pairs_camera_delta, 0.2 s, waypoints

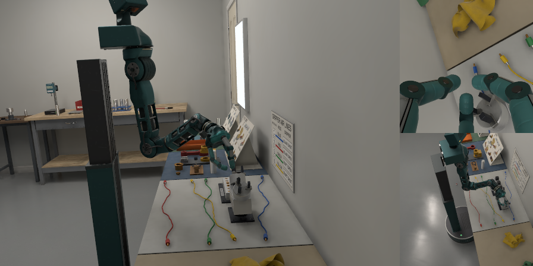R 108 117 1258, 37 84 -39, -35 51 79, 18, tips 0 -17 153, 15 8 153, -15 9 153. Base. Camera 646, -6 -98 -20

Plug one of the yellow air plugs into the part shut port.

position x=-10 y=+26 z=-1 rotation rx=+0.1 ry=+0.8 rz=+0.2 grip=+3 thumb thumb_x=+0 thumb_y=-1 thumb_z=+0 index index_x=+2 index_y=+1 index_z=+0 middle middle_x=-1 middle_y=+1 middle_z=+0 | base forward=+0 left=+0 turn_left=+0.0
